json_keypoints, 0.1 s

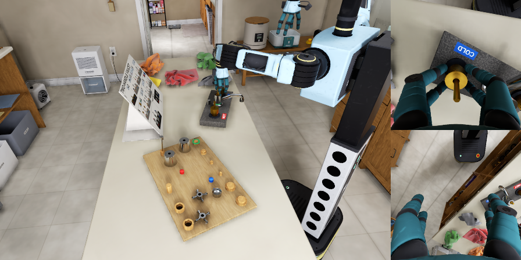R 363 -194 368, 0 0 -100, 0 100 0, 112, tips 19 -66 131, 19 66 131, -19 66 131, -19 -66 131. L 562 81 73, 0 0 -100, -84 54 0, 30, tips 19 23 131, 19 -23 131, -19 -23 131, -19 23 131. Base. Camera -259 1073 767, 58 -55 -61, -71 -70 -4
{"right": {"points": [363.2, -194.3, 488.2, 363.0, -259.9, 368.1, 362.9, -128.2, 368.4], "thumb": [18.6, -65.9, 131.1], "index": [18.6, 65.7, 131.2], "middle": [-18.6, 65.7, 131.2], "ring": [-18.6, -65.7, 131.2]}, "left": {"points": [562.2, 80.8, 192.6, 540.8, 94.2, 72.7, 582.6, 67.6, 72.5], "thumb": [18.9, 23.1, 130.6], "index": [18.6, -22.7, 130.6], "middle": [-18.6, -22.7, 130.5], "ring": [-18.6, 22.7, 131.0]}, "base": [0.0, 0.0, 0.000]}

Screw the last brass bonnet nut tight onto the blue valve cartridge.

{"right": {"points": [363.1, -194.0, 488.3, 363.0, -259.8, 368.2, 362.9, -128.1, 368.3]}, "left": {"points": [561.6, 80.9, 192.9, 536.8, 79.2, 72.8, 587.1, 83.2, 73.0], "thumb": [18.8, 23.6, 130.6], "index": [18.6, -23.0, 130.7], "middle": [-18.6, -23.1, 130.5], "ring": [-18.6, 22.6, 131.1]}, "base": [0.1, -0.1, 0.000]}
